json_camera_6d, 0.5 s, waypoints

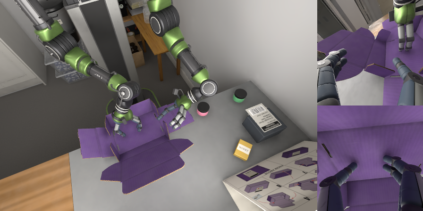R -136 125 813, 21 70 68, 91 -40 13, 60, tips 0 -39 145, 12 38 147, -12 37 147. L 34 67 724, -68 70 -21, -45 -17 88, 108, tips 0 63 146, 12 -61 147, -12 -62 147. Base. Camera 753, -8 -55 -83
{"right": {"position": [-0.136, 0.125, 0.813], "rotation": [-0.365, -0.588, 0.722, 0.906, -0.402, 0.131], "gripper": 0.060, "thumb": [0.000, -0.039, 0.145], "index": [0.012, 0.038, 0.147], "middle": [-0.012, 0.037, 0.147]}, "left": {"position": [0.034, 0.067, 0.724], "rotation": [-0.577, -0.696, -0.427, -0.447, -0.168, 0.879], "gripper": 0.108, "thumb": [0.000, 0.063, 0.146], "index": [0.012, -0.061, 0.147], "middle": [-0.012, -0.062, 0.147]}, "base": [0.000, 0.000, 0.000]}

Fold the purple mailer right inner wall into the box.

{"right": {"position": [-0.136, 0.130, 0.821], "rotation": [-0.365, -0.588, 0.722, 0.902, -0.415, 0.118], "gripper": 0.060, "thumb": [0.000, -0.039, 0.146], "index": [0.012, 0.040, 0.147], "middle": [-0.012, 0.038, 0.147]}, "left": {"position": [0.017, 0.084, 0.724], "rotation": [-0.179, -0.457, -0.871, -0.844, -0.384, 0.375], "gripper": 0.107, "thumb": [0.000, 0.063, 0.146], "index": [0.012, -0.062, 0.147], "middle": [-0.012, -0.062, 0.146]}, "base": [0.000, 0.000, 0.000]}
